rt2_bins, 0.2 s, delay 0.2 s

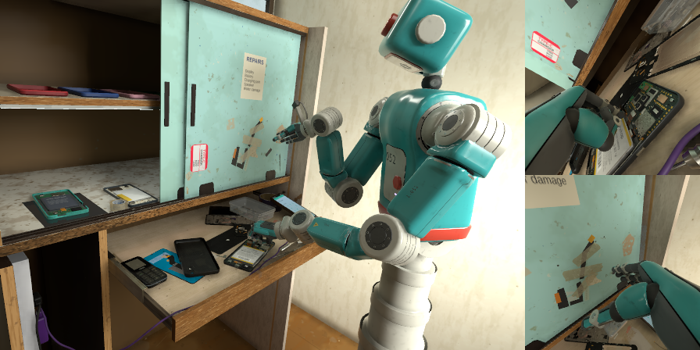R 321 -227 277, 83 -23 -52, -26 -97 1, 63, tips 10 -8 81, 14 69 82, 3 70 83, -8 70 80, -19 69 68. L 369 -93 20, 37 -26 -89, -74 50 -45, 0, tips 14 -29 54, 12 -30 82, 4 -29 49, -7 -26 44, -15 -26 39. Camera 427 654 411, -8 -96 -27, -99 6 9

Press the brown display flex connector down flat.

0 128 128 128 128 128 128 0 128 128 128 128 128 128 128 128 128 128 128 128 128 128 128 129 122 127 128 128 128 255 128 128 128 128 128 128 128 128 128 128 128 128 128 128 128
